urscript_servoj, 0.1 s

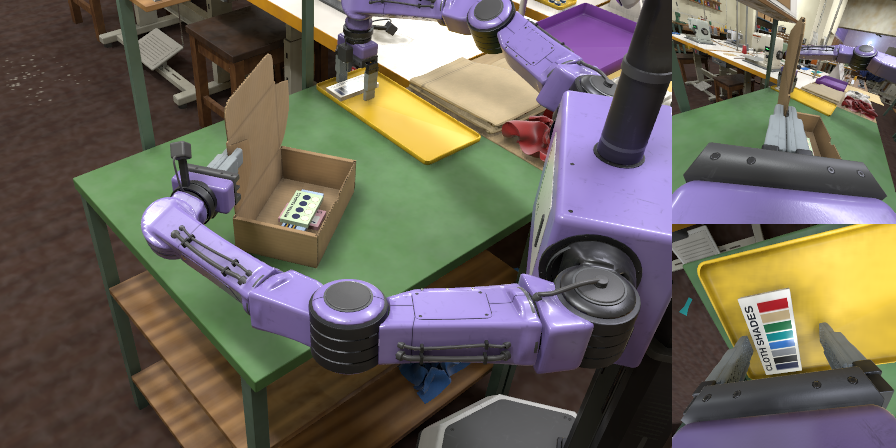R joints 106 53 45 40 -31 -93 -45, 564 -599 21, 1 0 -100, -80 60 0, 94. L joints 89 24 82 55 25 -74 105, 635 -13 187, -6 -100 -5, -100 6 3, 5. Torso joints 594. Base. Camera 226 894 884, 18 -74 -65, -96 -26 3
servoj([1.8522, 0.9174, 0.7888, 0.6976, -0.5392, -1.6255, -0.7843]) # right
rq_move(0) # right
servoj([1.5512, 0.4180, 1.4308, 0.9517, 0.4396, -1.2906, 1.8413]) # left
rq_move(241) # left
set_torso([0.594])
set_base([0.000, 0.000, 0.0000])

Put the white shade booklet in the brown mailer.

servoj([1.8424, 0.9133, 0.7893, 0.6926, -0.5376, -1.6180, -0.7919]) # right
servoj([1.5483, 0.4116, 1.4260, 0.9417, 0.4339, -1.2912, 1.8390]) # left
rq_move(255) # left
set_base([0.000, 0.000, 0.0001])
